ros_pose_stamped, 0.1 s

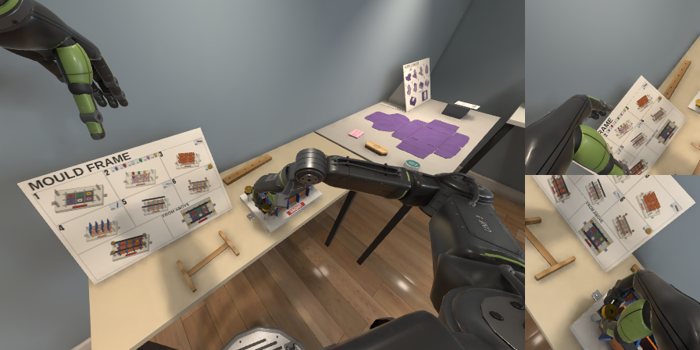R 437 -139 91, -1 -1 -100, 75 66 -1, 19, tips 14 29 124, 24 62 125, 6 64 125, -10 43 56, -22 42 51. L 443 127 424, 0 0 -100, -100 0 0, 96, tips 15 12 123, 21 -106 124, 4 -106 125, -13 -107 122, -28 -104 102. Base. Camera 102 -25 550, 70 -22 -68, -29 -96 0
right_pose: {position: {x: 0.4373, y: -0.1392, z: 0.0913}, orientation: {x: -0.413, y: -0.910, z: 0.007, w: 0.000}}
right_gripper: {position: 0.0186}
right_thumb: {thumb_x: 0.0141, thumb_y: 0.0293, thumb_z: 0.1242}
right_index: {index_x: 0.0243, index_y: 0.0618, index_z: 0.1253}
right_middle: {middle_x: 0.0060, middle_y: 0.0640, middle_z: 0.1253}
right_ring: {ring_x: -0.0105, ring_y: 0.0432, ring_z: 0.0556}
right_little: {little_x: -0.0221, little_y: 0.0422, little_z: 0.0508}
left_pose: {position: {x: 0.4432, y: 0.1267, z: 0.4237}, orientation: {x: 0.708, y: -0.707, z: -0.001, w: 0.001}}
left_gripper: {position: 0.0960}
left_thumb: {thumb_x: 0.0151, thumb_y: 0.0120, thumb_z: 0.1231}
left_index: {index_x: 0.0211, index_y: -0.1057, index_z: 0.1242}
left_middle: {middle_x: 0.0040, middle_y: -0.1062, middle_z: 0.1253}
left_ring: {ring_x: -0.0125, ring_y: -0.1069, ring_z: 0.1215}
left_little: {little_x: -0.0281, little_y: -0.1044, little_z: 0.1022}
base: {forward: 0.0000, left: 0.0000, turn_left: 0.000}

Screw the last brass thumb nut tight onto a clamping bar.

right_pose: {position: {x: 0.4382, y: -0.1391, z: 0.0914}, orientation: {x: -0.602, y: -0.799, z: 0.006, w: -0.003}}
right_gripper: {position: 0.0035}
right_thumb: {thumb_x: 0.0161, thumb_y: 0.0401, thumb_z: 0.1212}
right_index: {index_x: 0.0233, index_y: 0.0568, index_z: 0.1243}
right_middle: {middle_x: 0.0059, middle_y: 0.0582, middle_z: 0.1233}
right_ring: {ring_x: -0.0103, ring_y: 0.0426, ring_z: 0.0557}
right_little: {little_x: -0.0215, little_y: 0.0418, little_z: 0.0509}
left_pose: {position: {x: 0.4429, y: 0.1265, z: 0.4241}, orientation: {x: 0.707, y: -0.707, z: -0.001, w: 0.001}}
